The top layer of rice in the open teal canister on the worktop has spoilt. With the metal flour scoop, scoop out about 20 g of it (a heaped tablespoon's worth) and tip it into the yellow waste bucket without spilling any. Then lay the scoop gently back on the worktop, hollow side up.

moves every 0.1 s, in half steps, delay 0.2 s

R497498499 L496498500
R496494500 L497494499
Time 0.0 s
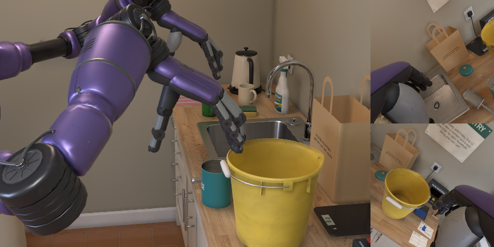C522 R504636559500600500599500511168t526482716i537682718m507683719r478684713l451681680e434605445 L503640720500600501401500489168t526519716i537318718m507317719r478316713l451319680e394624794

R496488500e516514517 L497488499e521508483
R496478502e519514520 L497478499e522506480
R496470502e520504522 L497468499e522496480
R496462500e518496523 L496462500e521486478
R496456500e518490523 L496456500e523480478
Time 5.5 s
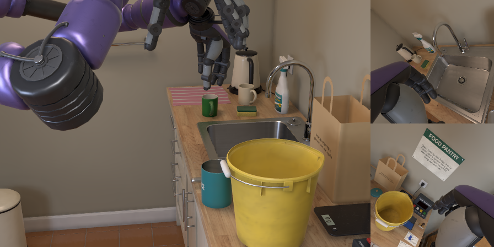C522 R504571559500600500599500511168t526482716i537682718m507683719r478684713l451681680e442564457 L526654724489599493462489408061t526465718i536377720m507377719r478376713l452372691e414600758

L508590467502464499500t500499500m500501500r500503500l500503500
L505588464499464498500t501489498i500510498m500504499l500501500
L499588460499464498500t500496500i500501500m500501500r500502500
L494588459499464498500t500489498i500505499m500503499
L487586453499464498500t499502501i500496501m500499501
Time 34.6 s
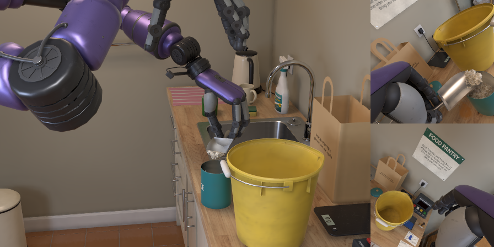C522 R504572558500600500599500511168t526482716i537682718m507683719r478684713l451681680e442564456 L535690693505600493409508541011t526438717i536400719m507401718r478404712l452401691e403584781

hold
hold
hold
L496474500496502502500
L497450499493502503500
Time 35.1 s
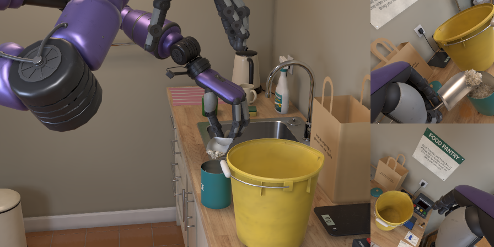C522 R504572558500600500599500511168t526482716i537682718m507683719r478684713l451681680e442564456 L535690693505600493409508541011t526438717i536400719m507401718r478404712l452401691e403584781

L500432500488502503500e515482489
L497430497489502505500
L503430492489502505500
L512432482491504504500
L528440467495506504500
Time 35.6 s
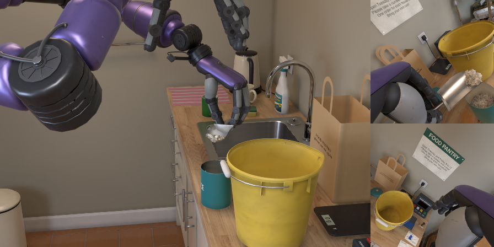C522 R504572558500600500599500511168t526481716i537682718m507683719r478684713l451681680e442564456 L536673692503599484410509542011t526438717i536400719m507401718r478404712l452401691e401577784

L540446449498506501500
L548456437502506499500
L551466434506506498500e574496407
L552468431507506495500
L553464433506504493500
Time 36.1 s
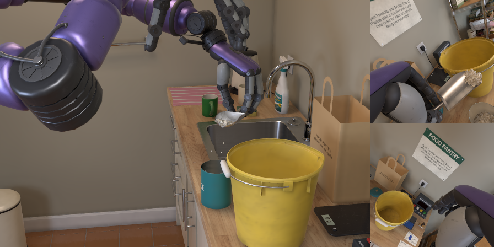C522 R505572558500600500599500511168t526482716i537682718m507683719r478684713l451681680e442564456 L546662680499598482413508548011t526438717i536400719m507401718r478404712l452401691e410575775

L551466434506504493500
L550466432505506491500
L554464431510510487500e558496383
L554464431517514484500
L545464436522516480500
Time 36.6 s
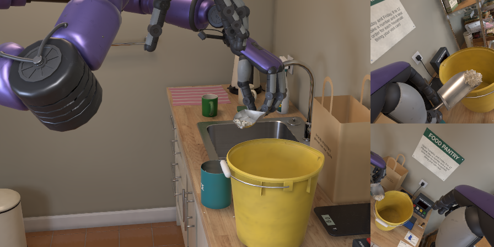C522 R505572558500600499599500511168t526482716i537682718m507683719r478684713l451681680e442564456 L561654663500599488417507555011t526438717i536400719m507401718r478404712l452401691e425572753

L535470447525518477500
L522474459524520473500
L513478464522522474500
L508482467522522474500
L505486464520520475500
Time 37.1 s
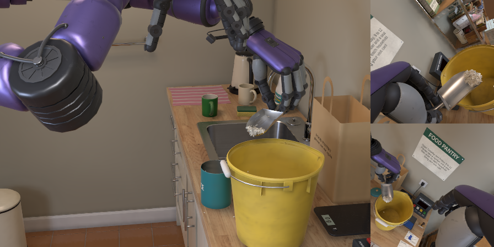C522 R505572558500600500599500511168t526482716i537682718m507683719r478684713l451681680e442564456 L573647649515599508429506570011t526438717i536400719m507401718r478404712l451401691e434565732

L499488461520520475500e511504459
L496488463520522475500e509504464
L492486464518524475500
L486490465517522478500
L484492466516522476500
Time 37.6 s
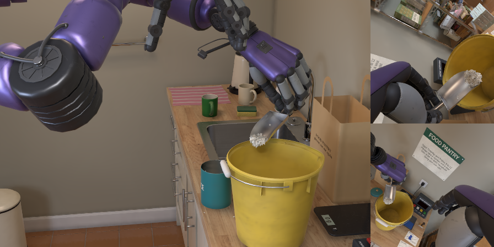C522 R505572558500600500599500511168t526482716i537682718m507683719r478684713l451681680e442564456 L577643640542588521447505584011t526438717i536400719m507401718r478404712l451401691e435560730

L481494464514522477500
L476498467514522477500
L473498466514522475500
L469500467514522475500
L466504471514520475500e497536499
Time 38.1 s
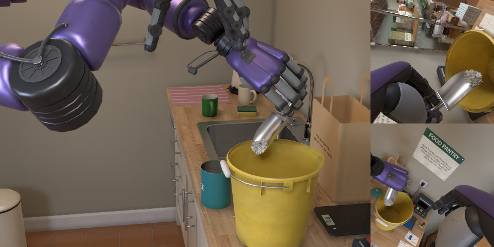C522 R505572558500600500599500511168t526482716i537682718m507683719r478684713l451681680e442564456 L575640631567571522466502594011t526438717i536400719m507401718r478404712l451401691e434561733

L465504471511520474500
L463504472511522474500
L462504475510522472500
L462504475510520472500
L461506479509520470500
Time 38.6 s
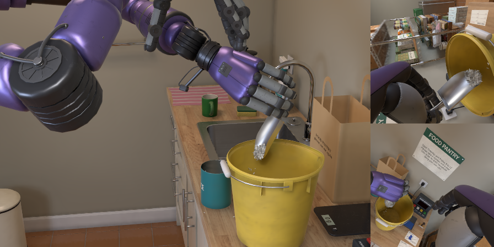C522 R505572558500600500599500511168t526482716i537682718m507683719r478684713l451681680e442564456 L568637621589544512487499599011t526438717i536400719m507401718r478404712l451401691e429578743

L462502481509520470500
L462506485509520468500
L462504485506520467500
L463506489506518467500
L463502489506518467500
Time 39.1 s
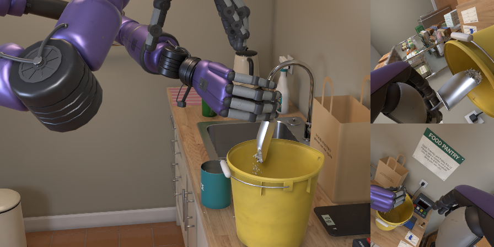C522 R505572558500600500599500511168t526482716i537682718m507683719r478684713l451681680e442564456 L559636615599516497505493600011t526438717i536400719m507401718r478404712l451401691e419600750

L464504491506516467500
L467504494506514467500
L471506497504514468500
L471506499503514471500
L472510501503512471500
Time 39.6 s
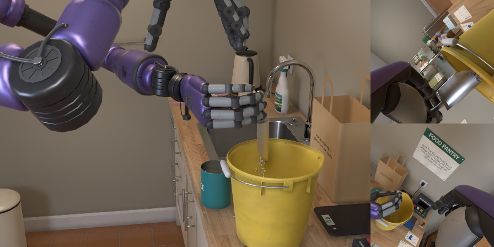C522 R504572558500600500599500511168t526482716i537682718m507683719r478684713l451681680e442564456 L550635612598490481517485597011t526438717i536400719m507401718r478404712l451401691e407622751

L474510500503512466500
L473514502503512464500e443598409
L474516504501512465500
L478516505501512465500
L481520506502510467500
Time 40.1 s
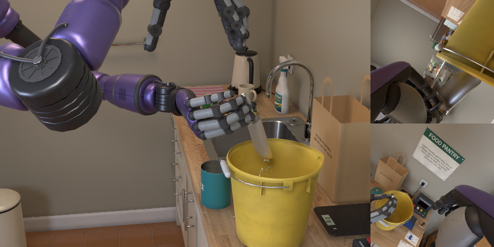C522 R504572558500600500599500511168t526482716i537682718m507683719r478684713l451681680e442564456 L542636611586463465527475593011t526438717i536401719m507401718r478404712l451401691e389647741

L484516504499508470500i500517494m500508497
L487512501497506477500
L494504500499502487500e525492466
hold
L498494501500496500500
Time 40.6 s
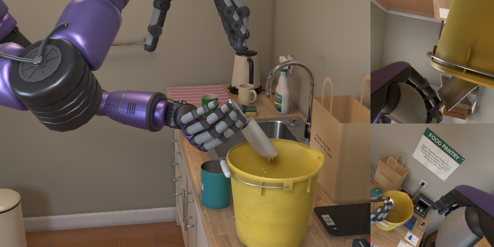C522 R505572558500600500599500511168t526482716i537682718m507683719r478684713l451681680e442564456 L537640612568442455531467589011t526438717i537401719m507401719r478404713l451401691e384656727

hold
hold
L497496499
hold
hold
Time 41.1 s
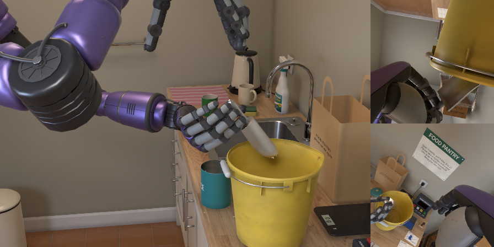C522 R505572558500600500599500511168t526482716i537682718m507683719r478684713l451681680e442564456 L537640612568442456530467589011t526438717i537401719m507401719r478404713l451401691e384656727

L498496501
hold
hold
L497496499
hold
L499494498500498500500
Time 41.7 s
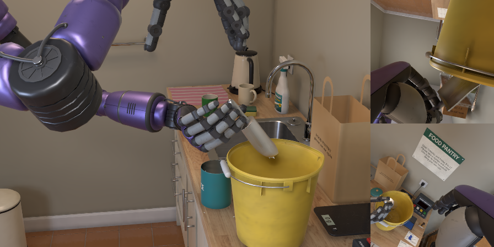C522 R505572558500600500599500511168t526482716i537682718m507683719r478684713l451681680e442564456 L537640612568442456530467589011t526438717i537401719m507401719r478404713l451401691e384656727

L501484493499494507500
L505472487500490515500
L512462482499486524500
L518458482497482529500
L520456481495482530500
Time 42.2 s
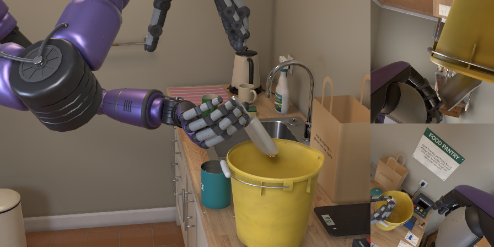C522 R505572558500600500599500511168t526482716i537682718m507683719r478684713l451681680e442564456 L540635610578450462526470592011t526438717i537401719m507401719r478404713l452401691e384655730

L522456485497484529500
L524460486497486529500
L529460491494486528500
L529460492492486529500r501506497
L530460494492486529500e587392508
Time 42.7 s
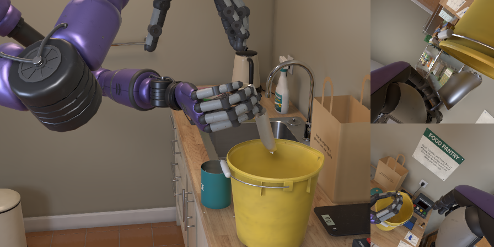C522 R505572558500600500599500511168t526482716i537682718m507683719r478684713l451681680e442564456 L548628607594471480514480597011t526438717i537401719m507401719r478404713l451401691e394643739

L533462497492486529500e580394495
L532466500491486532500e573398488
L532464504489484531500e565406480
L530468505489484531500e560410473
L531470507488484529500
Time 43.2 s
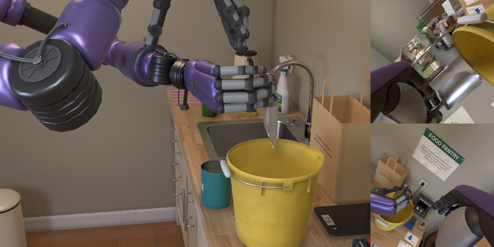C522 R505572558500600500599500511168t526482716i537682718m507683719r478684713l451681680e442564456 L559620609600500502498492600011t526438717i537401719m507401719r478404712l451401691e417613741

L531472511488482529500
L529476514486482529500
L528476517485482528500
L527480519485482526500
L525482520485482526500
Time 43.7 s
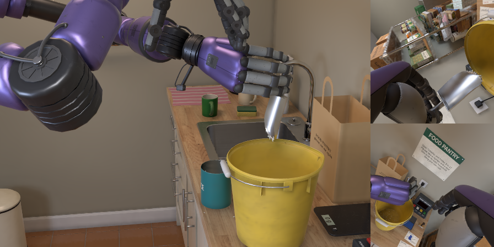C522 R505572558500600500599500511168t526482716i537682718m507683719r478684713l451681680e442564456 L568615613594529518481501598011t526438717i537401719m507401719r478404712l451401691e427595735

L524484522482480525500
L522484523482480525500
L518490527482480525500
L517490530481482523500
L515494531480482521500
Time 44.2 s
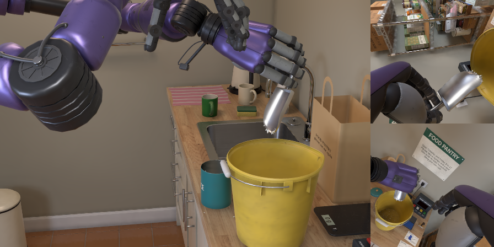C522 R505572558500600500599500511168t526482716i537682718m507683719r478684713l451681680e442564456 L574614620580553528463507593011t526438717i537401719m507401719r478404712l451401691e432587729

L514496533480480521500
L508500531479480522500
L506500530478480520500
L503502533479480517500
L499504535479482517500
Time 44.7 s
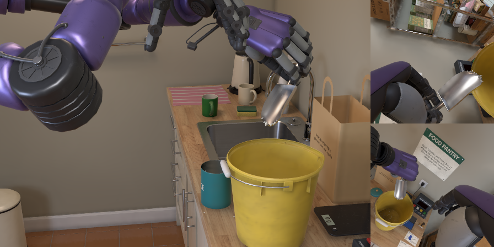C522 R505572558500600500599500511168t526482716i537682718m507683719r478684713l451681680e442564456 L578616629556578528442513580011t526438717i537401719m507401719r478404712l451401691e434581723

L497508534477482518500
L494510533477480518500
L491512532477480518500e504500483
L488512529476482516500
L485512528476482516500
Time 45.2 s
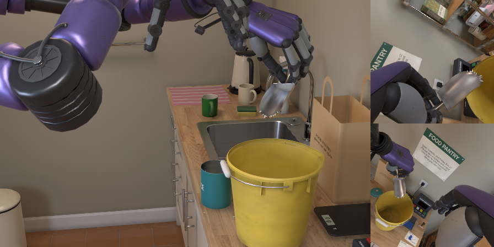C522 R505572558500600500599500511168t526482716i537682718m507683719r478684713l451681680e442564456 L577619637538591518427517567011t526438717i537401719m507401719r478404712l451401691e434582724

L482514525474480517500
L479518524472480516500
L479520522472482516500
L475522519474484515500
L474520515473484513500e492538490
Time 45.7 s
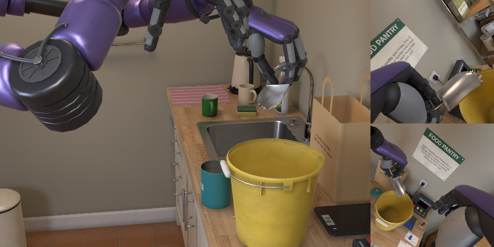C522 R505572558500600500599500511168t526482716i537682718m507683719r478684713l451681680e442564456 L572625643520598498414519547011t526438717i537401719m507401719r478404712l451401691e431587730

L470520510471484514500e489544489
L468524507471484514500
L469524504470484512500
L470524499470484510500
L468524496470484510500
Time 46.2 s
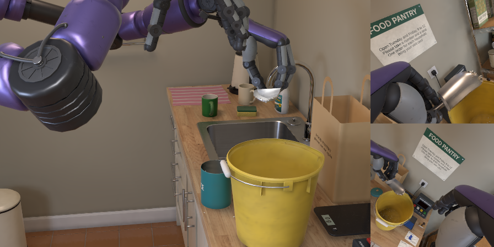C522 R504572558500600500599500511168t526482716i537682718m507683719r478684713l451681680e442564456 L564631645511596473406518528012t526438717i537401719m507401719r478404712l451401691e424601737

L467524494469484508500
L467524488466486507500
L467524483466486507500
L470522480467486505500
L470520475467488503500
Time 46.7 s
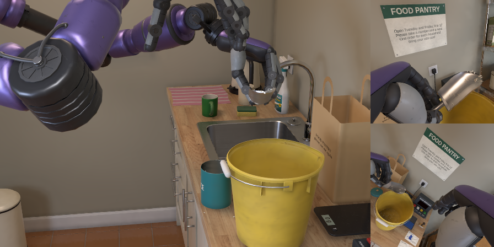C522 R504572558500600500599500511168t526481716i537682718m507683719r478684713l451681680e442564456 L555637642511582443401516504011t526438717i537401719m507401719r478404712l451401691e410623743

L473520470468488502500
L475518469470488501500
L480512473476490499500
L485508480483494500500
L491502489492498501500
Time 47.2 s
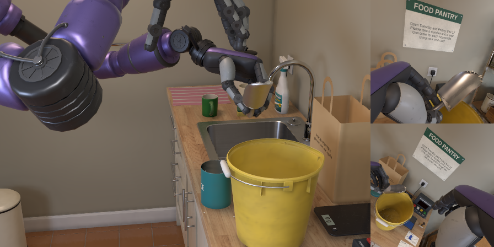C522 R504572558500600500599500511168t526482716i537682718m507683719r478684713l451681680e442564456 L550641635518564425402514489011t526438717i537401719m507401719r478404712l451401691e399638741

hold
L497496499
hold
hold
hold
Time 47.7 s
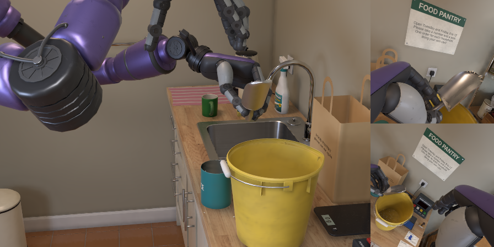C522 R505572558500600500599500511168t526482716i537682718m507683719r478684713l451681680e442564456 L549642633520560422402514486011t526438717i537401719m507401719r478404712l451401691e395643738

L495498498
L495498498498500501500
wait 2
L496496500
Rt512507502i500506498m500502500
Rt564546501i503526488m500516498r499507498l499501499
Rt601598477i507551469m500540492r498521493l495508495
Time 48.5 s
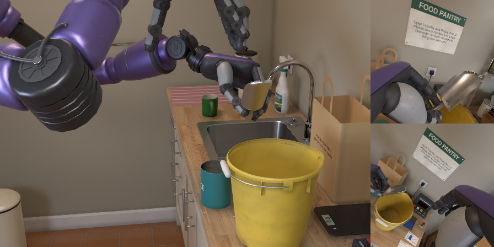C522 R505572558500600500599500511168t526482716i537682718m507683719r478684713l451681680e442564456 L549642632519560422402513486011t526438717i537401719m507401719r478404712l451401691e395643738

Rt589642441i509559457m501560479r494551474l489517488
Rt519651418i507542466m501564465r493551471l482532473
Rt469608435m501536476r494543469l484529473 Lt497468489r501505498
Rt466550471i501509490m500518484r497516486
Rt482513495i501506493r499504495l495510488
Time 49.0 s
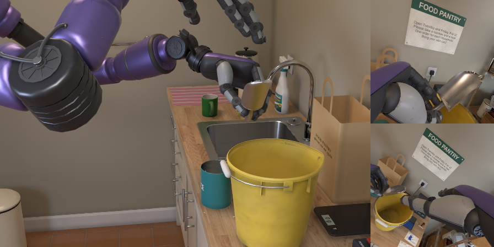C522 R505572558500600500599500511072t632649648i545740682m508756692r471738686l438700666e442564456 L549642633519560422402513486011t526438717i537401719m507401719r478404712l451401691e395643738

Rt493493512i503492506m500452529r501481516l497506492
Rt485479524i505478518m501354525r505402535l504458526
Rt471469528i504460527m502313455r511331488l520383517
Rt460468519i503470518m501364402r511345416l529356460
Rt470479509i502484508m501450412r507419394l522402414
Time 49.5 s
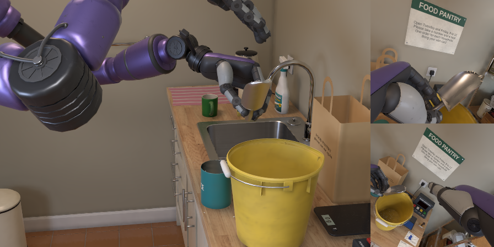C522 R505572558500600500599500511020t596670646i548729692m508704717r471718698l431706660e442564456 L549642633519560422402513486011t526438718i537401719m507401719r478404712l451401691e395643738

Rt484490503i501496501r502487434l512469428
Rt498496502i501501498m500500488l505500475
Rt500498500i500500499m500502491r500501495l501502493
R505510507500496500500t500498499i501505497m500502493l501501497e500498500 L498498501504502500500
R519528514500492500500e498494494 L502500504513502501500
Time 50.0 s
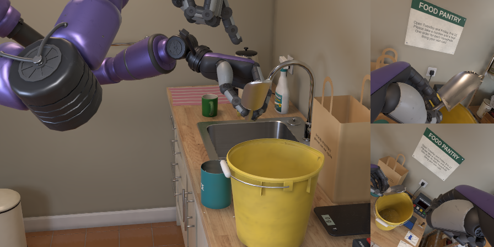C522 R504572558500600499599500511000t558638666i550687716m509568617r483566604l461564600e442564456 L549642633519560422402513486011t526438718i537401719m507401719r478404712l451401691e395643738

R533548523502486499500i501508496l501501498e500518500 L507498508522504500500e548454500
R546568533504482498500i501507496e501548508 L508508510529506503500
R556574537505478496500i501507496e504552516 L516498513531506502500
R554582538505478496500i501507496 L511504511534508503500
R552584537506478493500i501507496 L509506511535508501500
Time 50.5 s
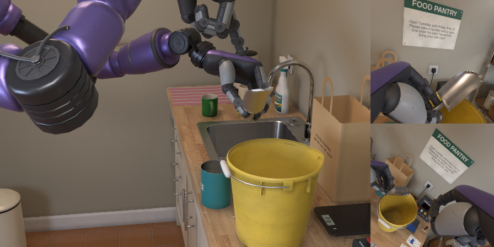C522 R514584564499600499597501523000t557636665i550685717m509570612r483566603l462566595e441567456 L551643635516573433401514491011t526438718i537401719m507401719r478404712l451401691e403633740

R551580535507476491500i501507496 L512498513535506501500
R550582533508476493500i501507496 L511502511536506503500
R552584533508476493500i501507496e501570530 L512504508535508501500
R552586533508474493500i501507496e501572534 L512506508535508501500t498468488
R550588532507474491500i501507496e500564532 L512506513533506502500
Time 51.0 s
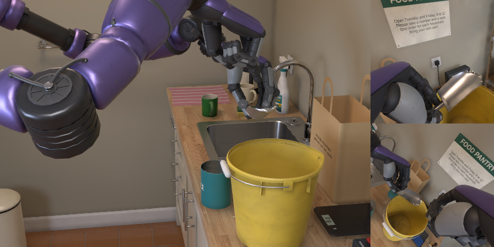C522 R528604573500600500590500544000t557636665i550685717m509570612r483566603l462566595e441578459 L554647640511590458401513501011t526438718i537401719m507401719r478404712l451401691e413622738

R547586530507474491500i501507496e504552535 L511506511533506502500
R546586529507472491500i501507496 L509506507535508501500
R546588527507470491500i501507496 L509506507535506501500
R545592525507470491500i501507496 L509508507530506501500
R539588521507470491500i501507496 L507506508526506500500
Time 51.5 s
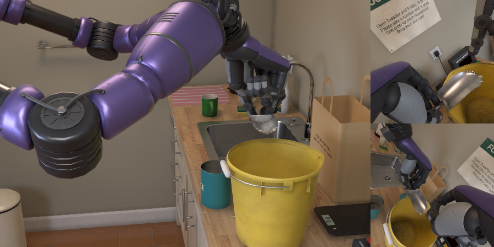C522 R544630582501600503572497570000t557636665i550685717m509570612r483566603l462566595e442593468 L558651645507599492401508513011t526438718i537401719m507401719r478404712l451401691e424607730

R531576518505472491500i501507496 L505502507520504501500
R520558511505480491500i501507496 L500500504511502500500
R514542507506486493500i501507496
R506524504504490494500i501507496
R501510502i501507496
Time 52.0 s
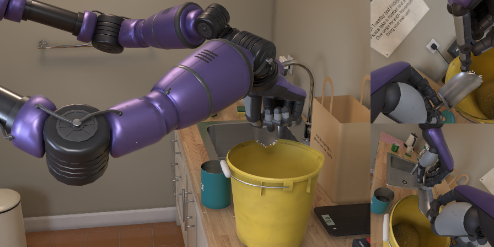C522 R553650587502600506551494586000t557636665i550685717m509570612r483566603l462566595e444599476 L561653648506599511402504517011t526438717i537401719m507401719r478404712l451401691e428602725

Ri501507496
Ri501507496
Ri501507496
Ri501507496
Ri501507496
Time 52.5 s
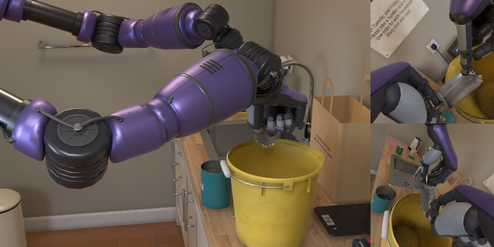C522 R555654588504600508547491588000t557636665i550685717m509570612r483566603l462566595e443602477 L561653648506599511402505517011t526438717i537401719m507401719r478404712l451401691e428602725

R496494500i501507496
Ri501507496
Ri501507496
Ri501507496
Ri501507496
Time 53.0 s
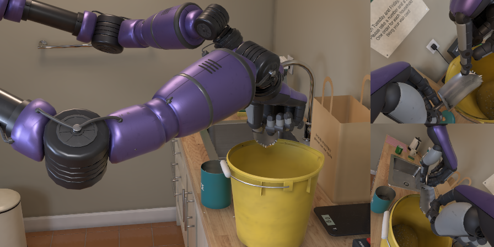C522 R555653588504600508547491588000t557636665i550685717m509570612r483566603l462566595e443602477 L561653648506599511402505517011t526438718i537401719m507401719r478404712l451401691e428602725

R498500501i501507496
R504504498504492498500i501507496
R514508497509484496500i501507496
R522514495516476496500i501507496
R528522495517472495500i501507496
R530524499516472496500i501507496
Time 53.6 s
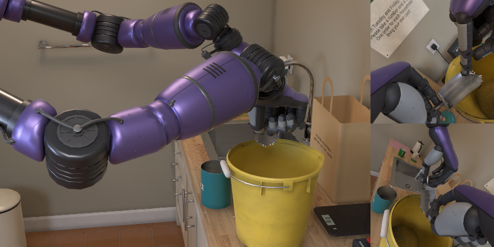C522 R557655588505599513539486591000t557636665i550685717m509570612r483566603l462566595e444604480 L561653648507599511402505517011t526438717i537401719m507401719r478404712l451401691e428602725

R524522501514476497500i501507496
R514518503509484496500i501507496
R504518500503494497500i501507496
R498512494498500496500i501507496
R494506490i501507496
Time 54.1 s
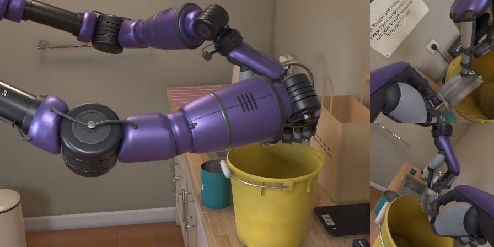C522 R564661588503596528516472595000t557636665i550685717m509570612r483566603l462566595e448604494 L561653649507599511402505517011t526438718i537401719m507401719r478404712l451401691e428602725

R492502486i501507496
R489500489i501507496
R488500492i501507496
R488500492i501507496
R488500492i501507496
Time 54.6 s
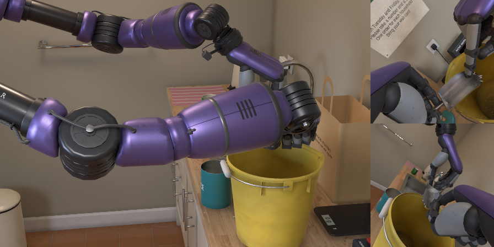C522 R563663586504596527516473595000t557636665i550685717m509570612r483566603l462566595e446606491 L561653648506599511402505517011t526438717i537401719m507401719r478404712l451401691e428602725

R487500495i501507496
R484500498i501507496
R485498500i501507496e515484533
R485496500i501507496
R488494498i501507496
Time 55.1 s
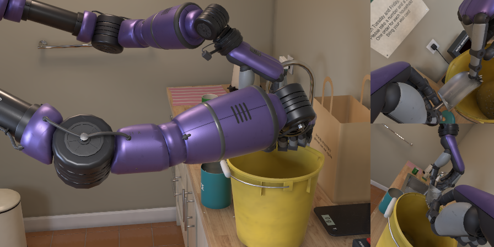C522 R560664585505596527516473595000t557636665i550685717m509570612r483566603l462566595e444608487 L561653648506599511402505517011t526438717i537401719m507401719r478404712l451401691e428602725

R486496502i501507496
R486496502i501507496
R486494503i501507496
R489492505i501507496
R489494505i501507496
